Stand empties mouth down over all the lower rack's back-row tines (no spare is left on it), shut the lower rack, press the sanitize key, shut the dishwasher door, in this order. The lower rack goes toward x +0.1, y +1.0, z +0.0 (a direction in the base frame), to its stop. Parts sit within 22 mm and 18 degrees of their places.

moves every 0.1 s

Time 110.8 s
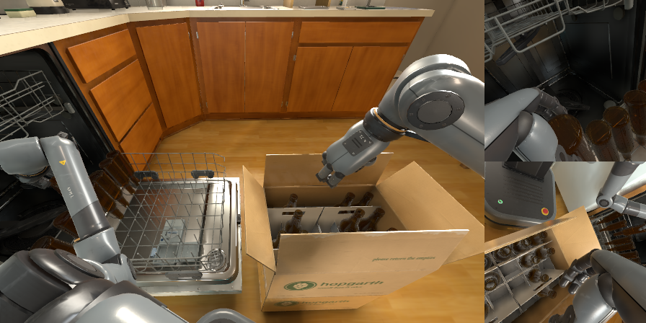C542 R560576326530586541413542476041t517518624i526576625m506576625r487540566e617555252 L355612352509596527598496483049t517485624i527420625m506419624r487458557e427617282 E524542

hold
L500498500
hold
hold
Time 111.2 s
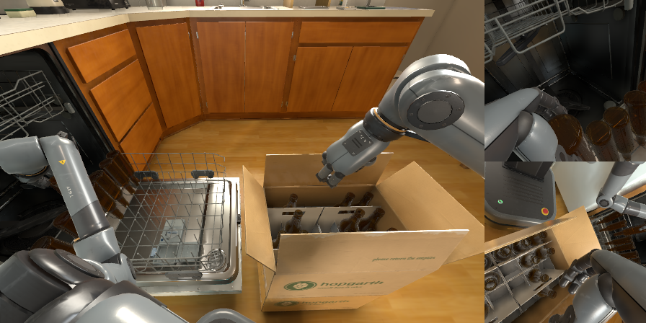C542 R560576326530586541413542476041t517518624i526576625m506576625r487540566e617555252 L355612352509596527598496483049t517485624i527420625m506419624r487458557e427617282 E524542

hold
L501503500500500501500
L502507500
L503511500501500501500
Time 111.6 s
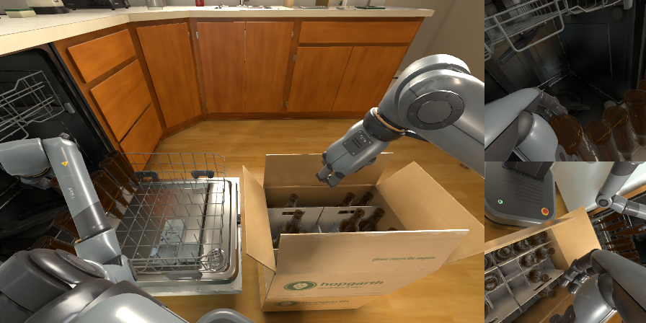C542 R560576326530586541413542476041t517518624i526576625m506576625r487540566e617555252 L355614352508596527598497483049t517485624i527420625m506419624r487458557e428617281 E524542

L503514500501500501500
L501517500
L500520500
L498524499500500499500
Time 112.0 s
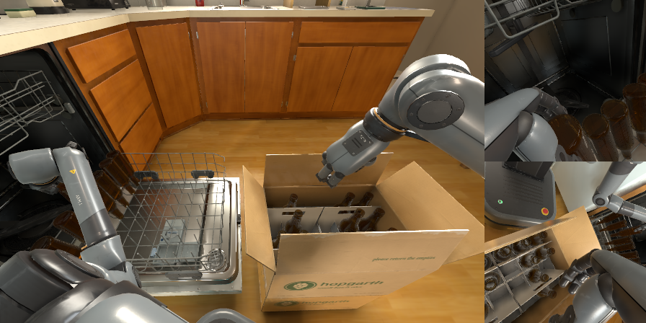C542 R560576325530586541413542476041t517518624i526576625m506576625r487540566e617555252 L356621352507596528598498483049t517485624i527420625m506419624r487458557e431619278 E524542

L497528499500500498500
L496529500500500497500
L496529500500500497500
L496527499500500497500
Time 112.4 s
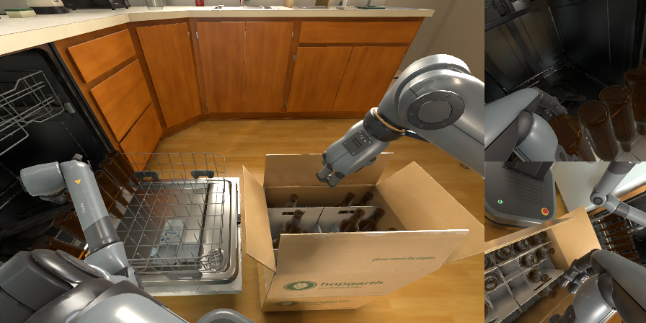C542 R560576325530586541413542476041t517518624i526576625m506576625r487540566e617555252 L355634352511596528598494482049t517485624i527420625m506419624r487458557e433621275 E524542

L496523499501500497500
L497516499
L498510499500500499500
L499504500
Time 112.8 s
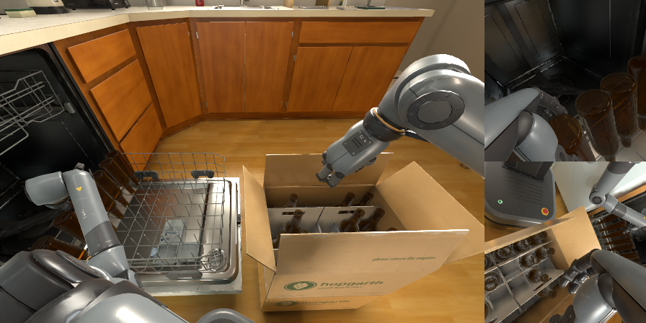C542 R560576325530586541413542476041t517518624i526576625m506576625r487540566e617555252 L353642352514595528598491482049t517485624i527420625m506419624r487458557e433621274 E524542

hold
hold
Lt503475495i499511499m500514497r500499500
Lt501491499i500504500m500505499r500499500
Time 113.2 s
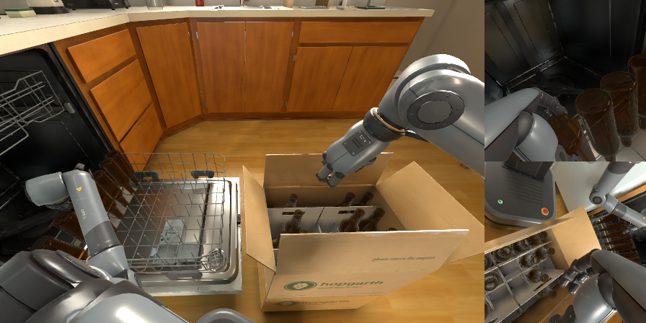C542 R560576326530586541413542476041t517518624i526576625m506576625r487540566e617555252 L353642352514595528598491482049t517485624i527420625m506419624r486458557e433621275 E524542

Lt500501500i500499500m500499500r500501500
Lt500501500i500499500m500499500r500501500
Lt500501500i500498500m500498500
Lt500502500i500498500m500498500
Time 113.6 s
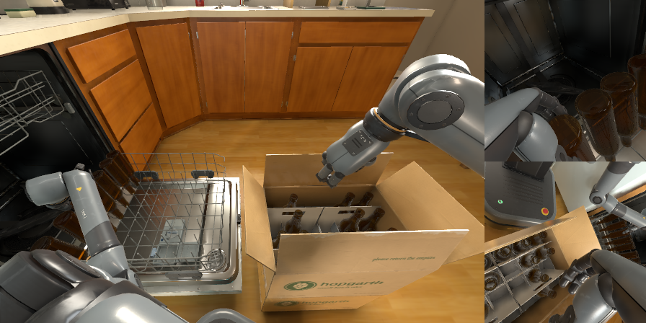C542 R560576326530586541413542476041t517518624i526576625m506576625r487540566e617555252 L353642352514595528598491482054t517488624i527418625m506416625r487458557e433621275 E524542

Lt500506500i501494500m500495500r500500502
Lt500511500i501490500m500490500r500501505
Lt500511500i501490500m500489500r500501505
Lt500507500i501495500r500501506
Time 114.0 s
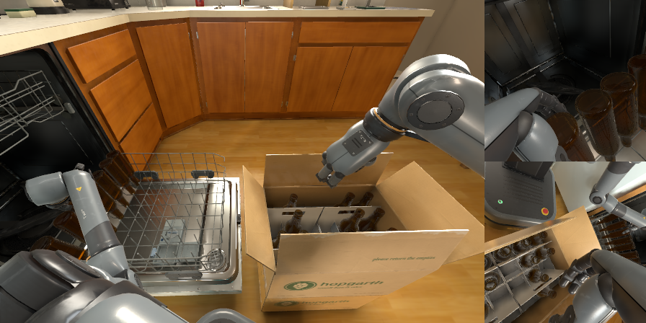C542 R560576326530586541413542476041t517518624i526576625m506576625r487540566e617555252 L353642352514595528598491482073t517497624i528409625m506407625r487459561e433621275 E524542

Lm500497500r500501505
Lm500501500
Lm500503500r500500502
Lt500499500
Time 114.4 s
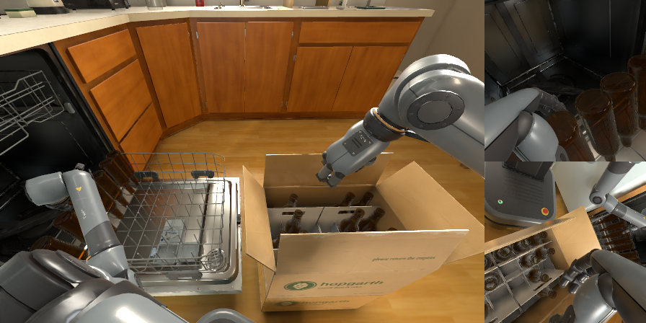C542 R560576326530586541413542476041t517518624i526576625m506576625r487540566e617555252 L353642352514595528598491482077t516500624i528407625m506405625r487460566e433621275 E524542

Lr500500501
L500499500
hold
hold
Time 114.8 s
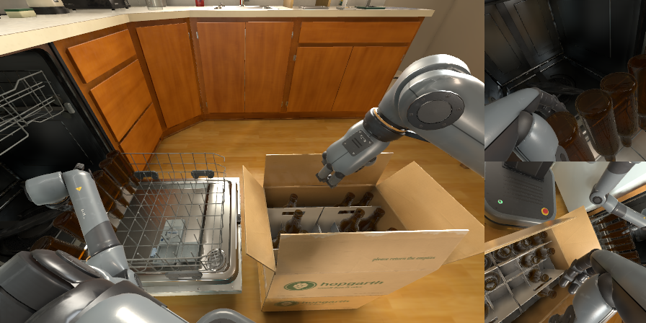C542 R560576326530586541413542476041t517518624i526576625m506576625r487540566e617555252 L353642352514595528598491482076t516499624i528407625m506406625r487460567e433621275 E524542

L500498500
L500493499
L500486497
L499476496
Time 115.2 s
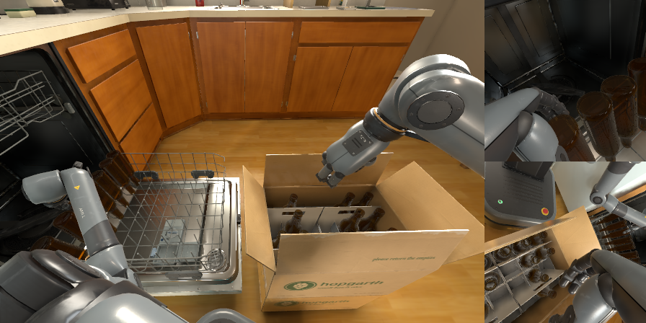C542 R560576326530586541413542476041t517518624i526576625m506576625r487540566e617555252 L353639351514595528598491482076t516499624i528407625m506406625r487460567e432621275 E524542

L501470496t500498500i500502500m500503500
L514474499500502499500t500492500i499507500m500501500
L529483504500505497500t500489500i499511500m500499500e506502500
L544495509499508496500t500489500i499511500m500499500
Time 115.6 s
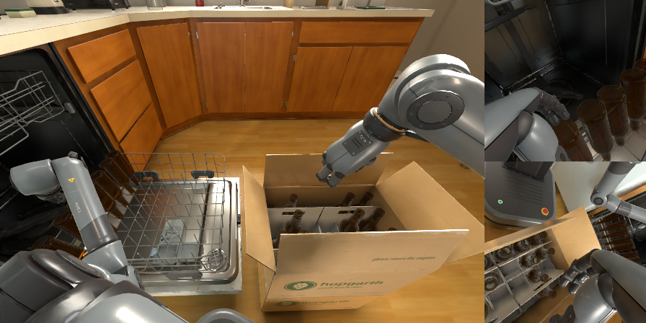C542 R560576326530586541413542476041t517518624i526576625m506576625r487540566e617555252 L359628351516595528597489479065t517493624i527414625m506408625r487460567e433621276 E524542

L554503511499510495500t500490500i499511500m500499500
L559507511500510494500t500490500i499512500
L559508510500510494500t500491500i499512500
L559510509500510494500t500491500i499513500
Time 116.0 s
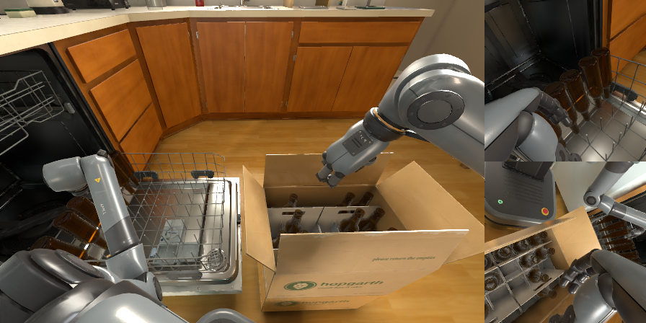C542 R560576326530586541413542476041t517518624i526576625m506576625r487540566e617555252 L384630356527593524592482466046t517481624i526428625m506407625r487460567e444623274 E524542

L559511509500510494500t500491500i499506500
L559511508500509495500t500491500i499506500e523504486
L559512507500509495500t501498499i500504499m500504500e507505475
L558514506501509494500t501490496i499509497m500511499r500499498e490504468
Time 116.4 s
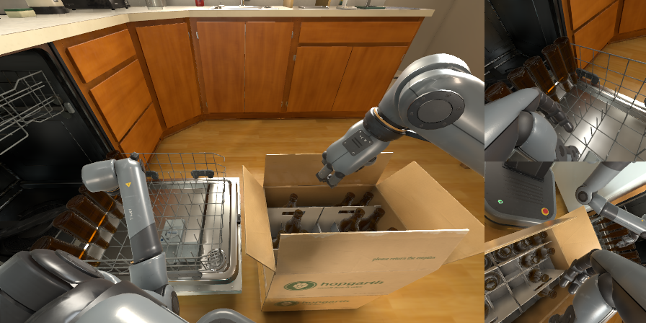C542 R560576326530586541413542476041t517518624i526576625m506576625r487540566e617555252 L409635359536591520585476453032t517471624i525437625m506407625r487460567e453625267 E524542

L558515505501510493500t500498500i500501500m500504500r500499500e479502468
L558515504500510494500t500500501m500506500r500500501e473500473
L558516504500510494500m500509501e469498479
L557516504500509494500t500500501m500512500e466496486
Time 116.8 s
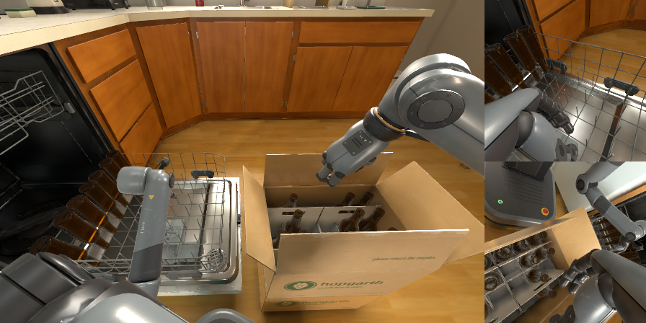C542 R560576326530586541413542476041t517518624i526576625m506576625r487540566e617555252 L435641361546588515576471442025t517470624i525439625m506417625r487460567e443625255 E524542

L557516504500509493500m500512500e463493493
L556517504500510493500m500512500e468492501
L556518505500510494500m500512500e488497506
L556517506500510494500t501490497i500504498m500503498r500500499e507502510
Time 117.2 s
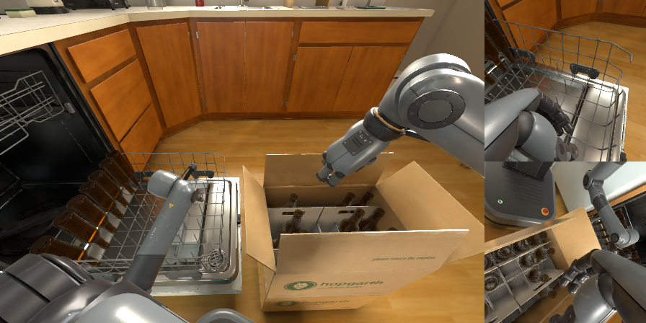C542 R560576326530586541413542476041t517518624i526576625m506576625r487540566e617555252 L460648363555583508564465432017t517469624i525438625m506433625r487460567e432623255 E524542

L557516507500511493500t502480493i499509497m500505497r500500497e515504512
L555518506500510494500t500501500i500499500m500503500r500500499e510502514
L551523506500508495500r500500501e502500515
L542530504500505497500e503500511
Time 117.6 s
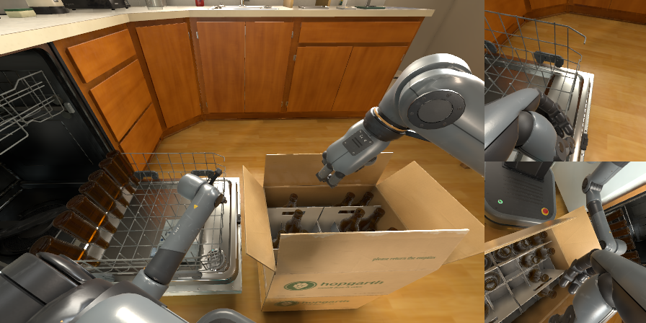C542 R560576326530586541413542476041t517518624i526576625m506576625r487540566e617555252 L484656365562578499550460424008t518463622i525440624m506437624r487460566e436624261 E524542

L534536501500502498500t499505501e508501506
L528538499e506500505
L523543498e503500506
L517532500m500498501e505501505
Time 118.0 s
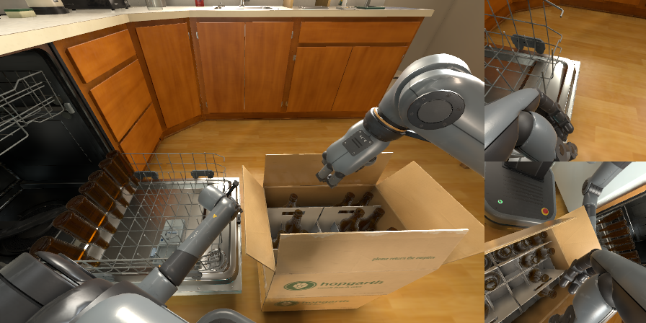C542 R560576326530586541413542476041t517518624i526576625m506576625r487540566e617555252 L497671365563578498548459422013t517468623i525438624m506439624r487460567e439624265 E524542

L511520500
L505509499
hold
hold
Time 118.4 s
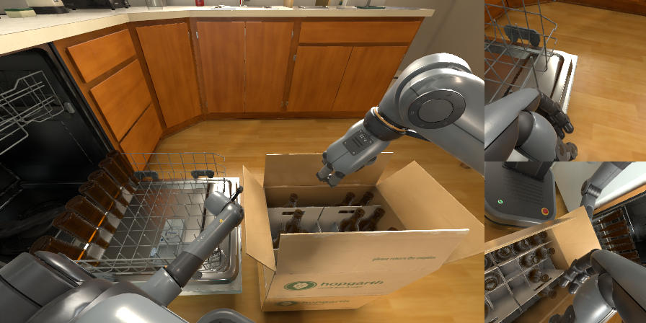C542 R560576326530586541413542476041t517518624i526576625m506576625r487540566e617555252 L501676365563577498548459422013t517468623i525438624m506438625r487460567e441625265 E524542

hold
hold
hold
L500501501
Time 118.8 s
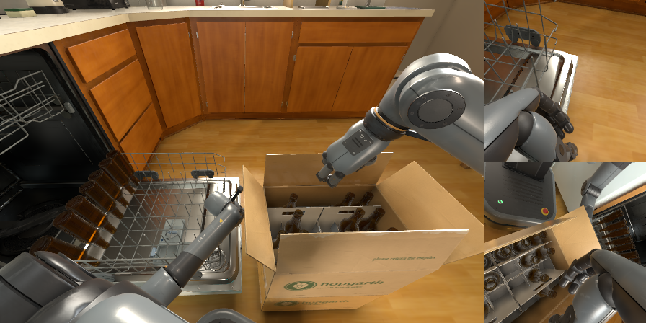C542 R560576326530586541413542476041t517518624i526576625m506576625r487540566e617555252 L500676365563577498548459423013t517468623i525438624m506438625r487460567e441625265 E524542

hold
hold
L499500500
hold
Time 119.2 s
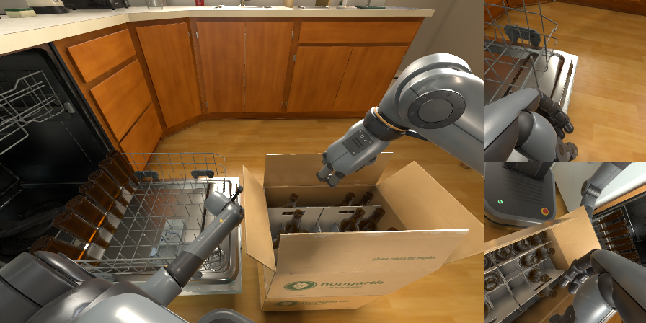C542 R560576326530586541413542476041t517518624i526576625m506576625r487540566e617555252 L500677366563577498548459423013t517468623i525438624m506438625r487460567e441625265 E524542

hold
L496500500
L492500500500499499500
L485499500500498499500
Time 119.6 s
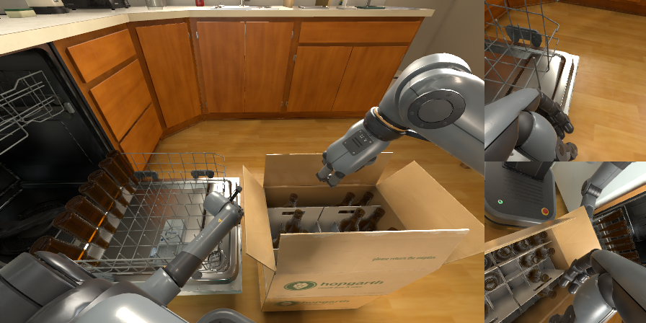C542 R560576326530586541413542476041t517518624i526576625m506576625r487540566e617555252 L499676366564577499548459423013t517468623i525438624m506438625r487460567e440625265 E524542

L477500499499496499500
L470501499499495498500
L465502499500494498500
L457502499502492498500
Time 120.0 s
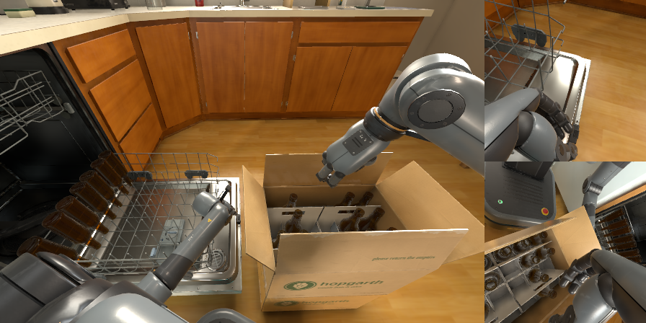C542 R560576326530586541413542476041t517518624i526576625m506576625r487540566e617555252 L488676366565576503552458426013t517468623i525438624m506438625r487460567e436624261 E524542

L450503500503489497500
L445504500505488498500e483495478
L445505499507488499500
R500500500 L446506499508488500500
